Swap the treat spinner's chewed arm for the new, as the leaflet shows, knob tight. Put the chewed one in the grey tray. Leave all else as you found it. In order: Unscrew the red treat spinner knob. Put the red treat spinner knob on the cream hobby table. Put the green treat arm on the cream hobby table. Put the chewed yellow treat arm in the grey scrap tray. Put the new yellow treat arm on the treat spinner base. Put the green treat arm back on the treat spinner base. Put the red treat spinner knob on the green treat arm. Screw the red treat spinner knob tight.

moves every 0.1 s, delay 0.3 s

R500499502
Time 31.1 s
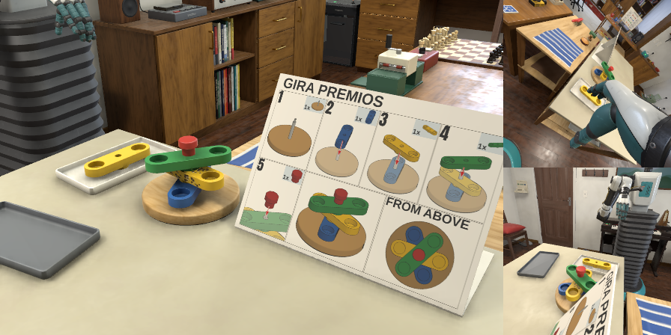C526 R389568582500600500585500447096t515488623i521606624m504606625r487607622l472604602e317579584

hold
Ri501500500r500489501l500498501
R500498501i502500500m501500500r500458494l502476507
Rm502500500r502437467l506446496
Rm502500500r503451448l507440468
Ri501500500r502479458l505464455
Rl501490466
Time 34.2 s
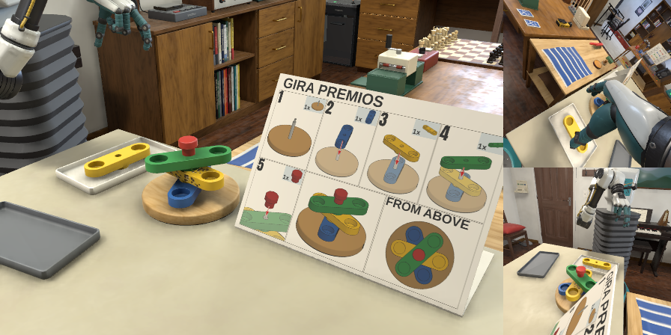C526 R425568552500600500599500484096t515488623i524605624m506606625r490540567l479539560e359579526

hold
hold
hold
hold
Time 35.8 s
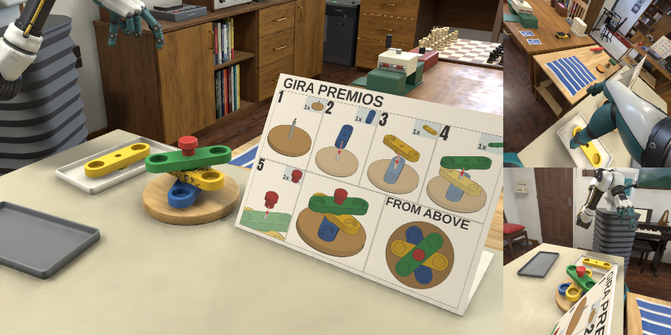C526 R433568557508598520598496480096t515488623i524605624m506606625r490540567l479539560e358580526

R519494513521505495500
R520492513523507495500
R521491511525507496500
R522489510527508496500
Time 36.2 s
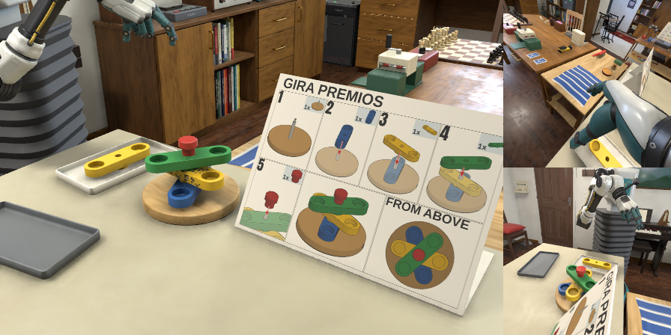C526 R441566563515589543596496474096t515488623i524605624m506606625r490540567l479539560e358580527

R523487507529509496500
R523486504531510497500
R524485499533511498500
R525485494535512498500
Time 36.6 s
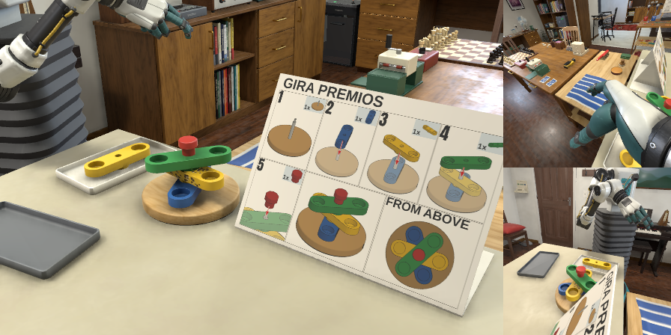C526 R452561568528562573592505461096t515488623i524605624m506606625r490540567l479539560e357581527

R525484488537514498500
R525485482538515499500
R525486474540516500500
R524490465542517500500
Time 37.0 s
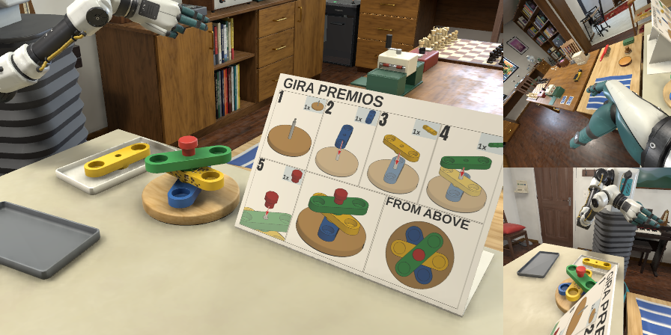C526 R462554566541526588586522454096t515488623i524605624m506606625r490540567l479539560e355582528

R523494457543518500500
R521500449544520499500
R517506441545522499500
R512515434545523499500
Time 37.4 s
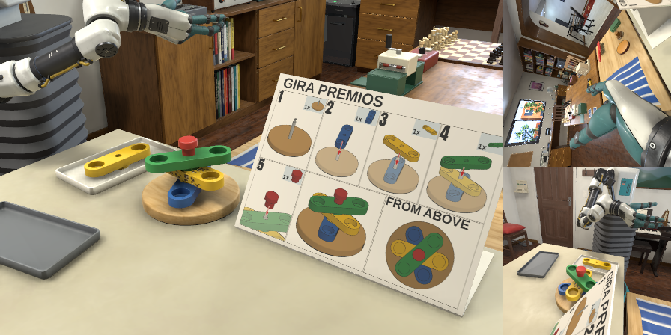C526 R473548551560477576575549456096t515488623i524605624m506606625r490540567l479539560e354583529

R507523428545524498500
R501532424544526498500
R493540421544528497500
R484544421544530494500
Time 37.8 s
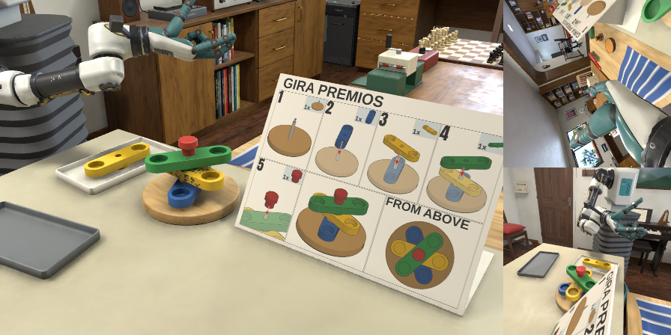C526 R479553523576441528565571473096t515488623i524605624m506606625r490540567l479539560e352584530

R478545424545531491500
R474540430545532487500
R474530440545531481500
R478520453544529476500
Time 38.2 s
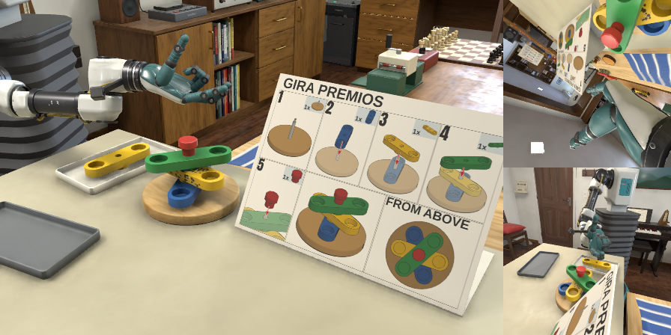C526 R474570488568440459564577495096t515488623i524605624m506606625r490540567l479539560e351585531

R483510465541527472500
R489503476538524470500
R492500484536523469500
R495499491533523469500
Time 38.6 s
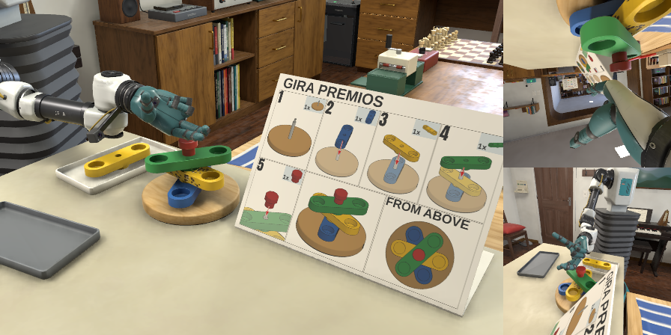C526 R463582464526467409585552506096t515488623i524605624m506606625r490540567l479539560e357583533

R497500496531523469500
R499501500530522469500
R499501503529522470500
R500502506526522472500
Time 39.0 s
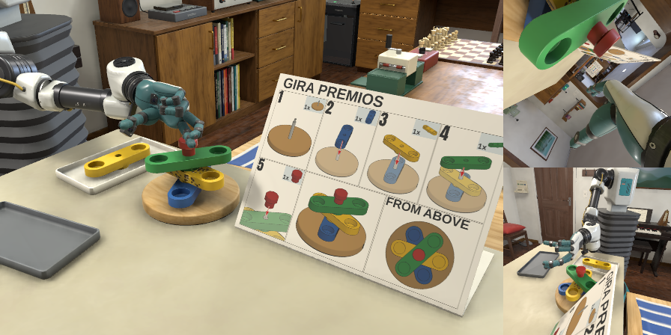C526 R459586459486517402599507487096t515488623i524605624m506606625r490540567l479539560e367580535

R502502510525522473500
R503502512523522474500
R504501514522522476500
R504500516521522478500
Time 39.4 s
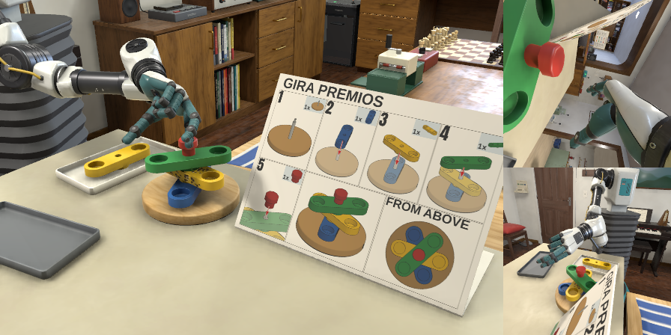C526 R459589461475554420589482459096t515488623i524605624m506606625r490540567l479539560e376575537

R504498517519521480500
R504498517517520482500
R505497518516519484500
R505496518515519486500
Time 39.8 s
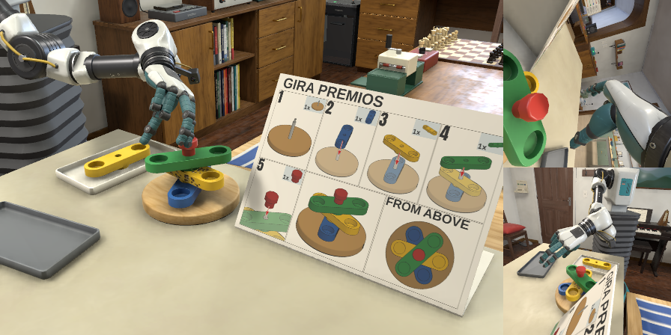C526 R461591469477584451561474425096t515488623i524605624m506606625r490540567l479539560e383570539

R505495517513518487500
R504495516512516489500
R504495516511515490500
R503494515510514491500
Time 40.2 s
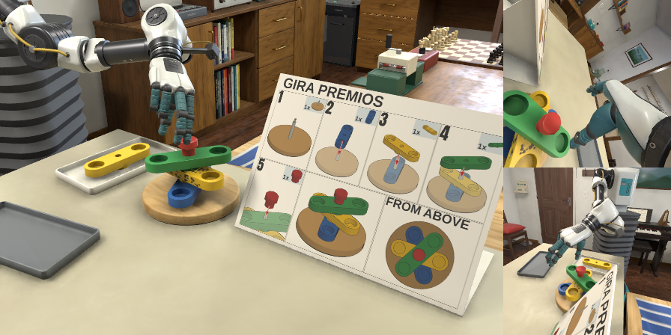C526 R464591476486596475534481408096t515488623i524605624m506606625r490540567l479539560e388565541

R503494514509513493500
R502494513508511494500
R502495512507510495500
R501495510505509496500
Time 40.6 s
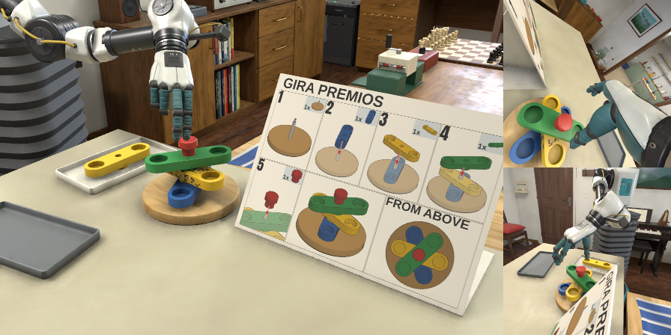C526 R465590482493599489516490402096t515488623i524605624m506606625r490540567l479539560e392561542

R501495509504507497500
R501496507503505498500
R500496505503504498500
R499497504502503499500
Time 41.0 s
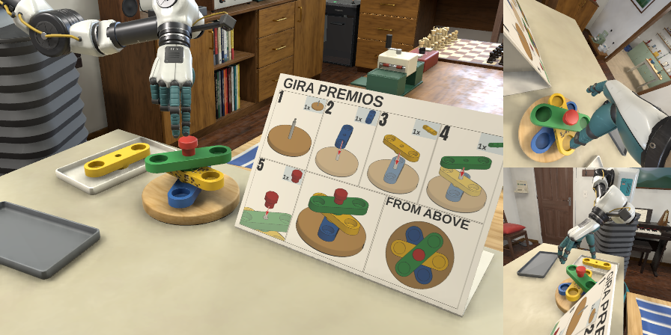C526 R466589486498600497503497400096t515488623i524605624m506606625r490540567l479539560e394559543

hold
hold
R499498501
hold
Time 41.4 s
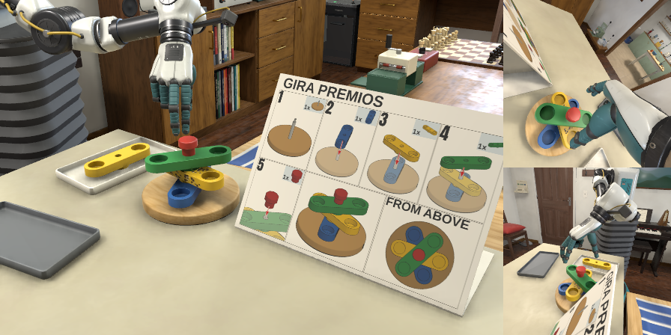C526 R467588487500600500499500400096t515488623i524605624m506606625r490540567l479539560e394558544

hold
hold
hold
R499497501
R498496502
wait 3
R501508501t500505501i500493501m500494500
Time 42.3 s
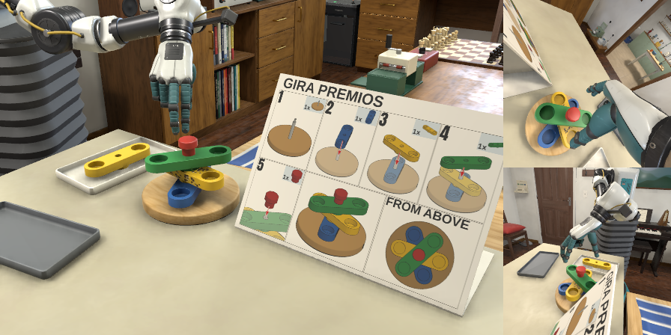C526 R467588488500600500499500400096t515488623i524605624m506606625r490540567l479539560e394558544

R502517500t500512501i500485501m500488500
R502522500t500513501i500486501m500488500
R502519500t500513500i500489500m500488500
R501517501t500512500i500489500m500488500
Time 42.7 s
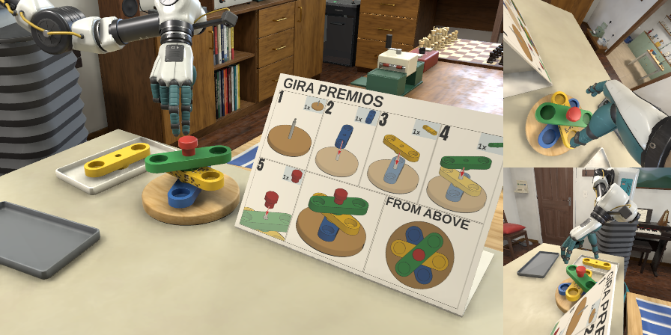C526 R467592487500600500499500400084t515497624i524593626m506597625r490540567l479539560e394558544

R499513501t500513500i500490500m500488500
R498508502t500503500i500500499m500499500
Rt500512499i500496499m500495499r500500498l500501498
R500498501t500501500i500498500m500498500r500500499l500501500
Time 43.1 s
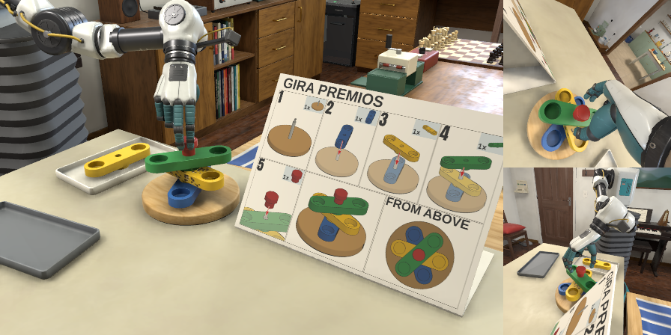C526 R468599487500600500499500400058t515510624i524581626m506584625r490540567l479539560e394558544

Rt500509499i500493500m500493499r500501498l500500498
Rt500503500i500496500m500496500r500500501l500500501
Rt500510500i500488500m500489500r500500501
Rt500509501i500489501m500489501l500500501
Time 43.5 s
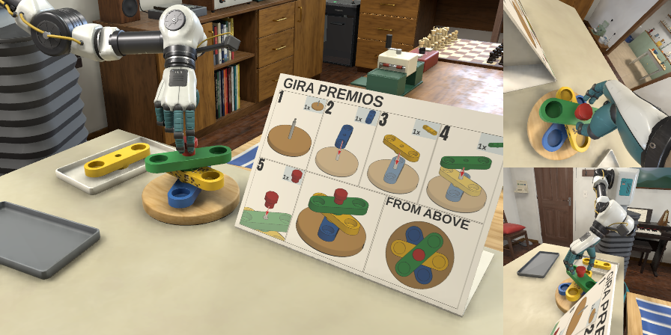C526 R468600487500600500499500400047t515517624i524578625m506580625r490540565l479539559e394558544

Rt500509500i500490500m500489500
Rt500503499i499498499m500499499
Rt501515495i499493497m500495497r500500498l501500498
Rt502525491i498488496m500491495r500500497
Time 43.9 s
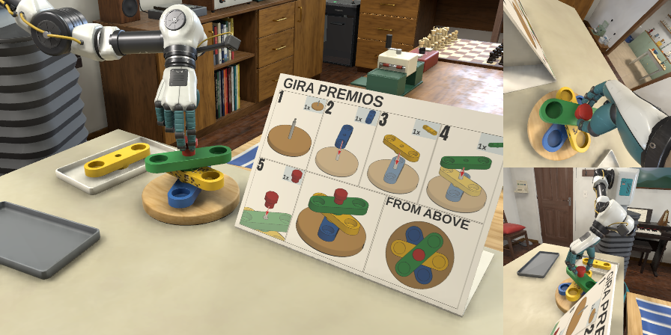C526 R468600487500600500499500400031t515523625i524569626m506570626r490540566l478539559e394558544

Rt503527491i498487496m500489496r500500497l501500497
Rt503527491i498485496m500487496r500500497
Rr500500497l500500498
Rr500500497l500500498
Rr500500497l500501498
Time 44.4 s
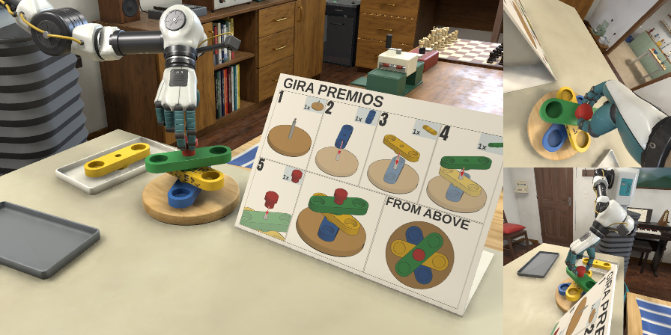C526 R468600487500600500499500400029t515525624i524569625m506570625r490540563l479539557e394559544

hold
R499498501500490500500r500501497l500501498
R499498501500472500500
R499498501500458499500
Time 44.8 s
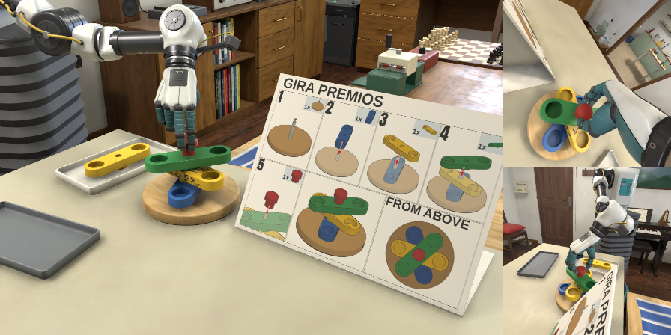C526 R468600487500600500499500400029t515525624i524568625m507570625r490540559l479540554e394558544

R499498501500448499500t498527491m500490496r500501499l500501498
R500498502500442499500
R501498502500441500500t493527491r499501499
R500498502500442500500
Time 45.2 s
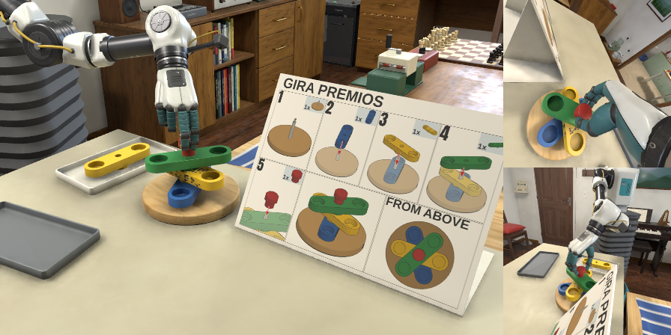C526 R467600487500600500538500408028t522525624i524569625m506567625r490541557l478541552e384569540

R499498501500444500500
R499498501500446499500r500501499
R500498500501449499500
R500498500501453500500
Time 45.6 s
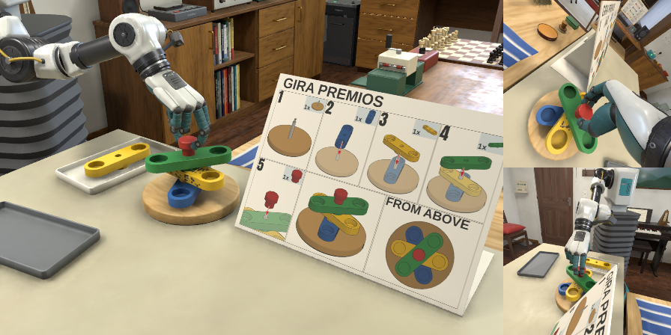C526 R468600487499600500593500464029t515525624i524568625m506569625r490542556l478542551e375570528

R500498500500457500500
R500498501500469500500
R500498501501484500500t501522493i498489497m499491497
R500498501500507500500t500509498i499496499m500497499
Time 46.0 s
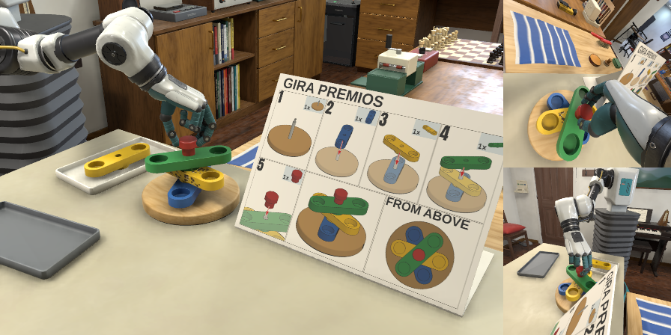C526 R468600487500600499592500539029t515525624i524568625m507569625r490543556l478542551e381558519

R500498501500527500500t500499500i500501500m500501500
R499498501500540500500t499498500i500503500m500503500
R499498501500546500500t500496500i500505500m500505500
R499499502500550500500t500495500i500507500m500507500r500498503l500499501
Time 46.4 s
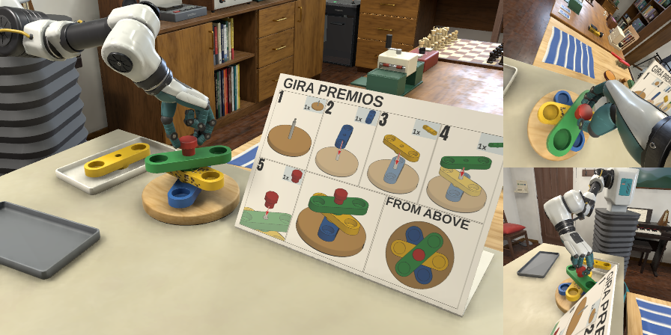C526 R468600487500600499591500542031t515523624i524568625m506569625r490543556l478542551e380559519

R499499502500553500500m500504500r500498506l501498505
R499499501500556500500t500498500i500502500r500499505l500499504
R499499501499558501500r500500503l501499506
R499499501499560501500t500501500r500500502
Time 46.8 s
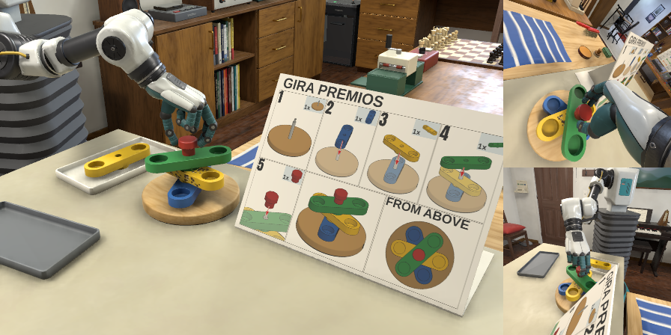C526 R468600487500600500598500480042t515518624i524575625m506576625r490541557l478541551e375570528

R499498501499559501500r500500502l501499504
R499498501499558501500r500500502l500500502
R499497501499547501500t500510500i499495500m500490500r500500503
R498497502498530501500t500510500m500489500
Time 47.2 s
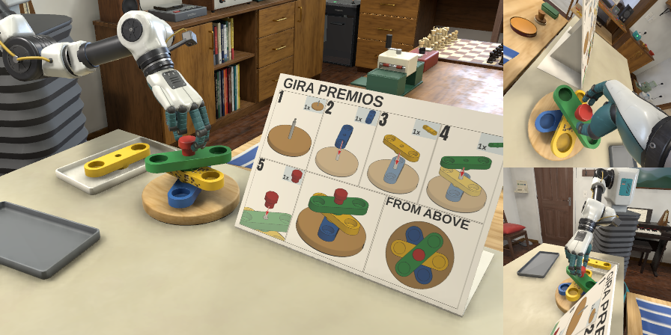C526 R468600487501600501554501416044t515518624i524576625m506576625r490541562l479539558e384568541

R498498502499514501500t500504500i500495500m500496500
Rt501499500i500495500m500501500
Ri500495500
Rt501510498i499497499m500494498
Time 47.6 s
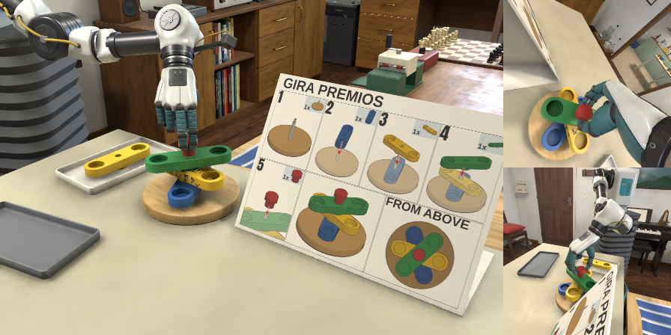C526 R468600487500600500501500400033t514523625i523571625m506570626r490540565l479539560e393559544

Rt501520495i499493498m500490497r500500497l500500497
R499498502500498500500t502521495i499491497m499490497l501500497
R499498501500483500500t502517496r500500497
R499498500500465500500t502515496r500500497l501501498
